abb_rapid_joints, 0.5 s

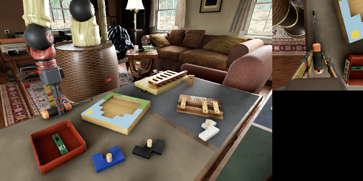R joints 55 8 57 98 1 17 -138, 273 -340 21, 1 0 -100, 99 -13 1, 33. Torso joints 246. Camera 850 -544 348, -57 70 -43, 78 63 -1
MoveAbsJ [54.7,7.6,57.1,97.9,1.0,16.7,-138.4], vmax, fine, tool0;
g_MoveTo 33.3;
Set_torso [246.3];

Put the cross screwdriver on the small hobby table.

MoveAbsJ [54.7,7.7,57.1,97.9,0.7,16.7,-138.2], vmax, fine, tool0;
g_MoveTo 47.5;
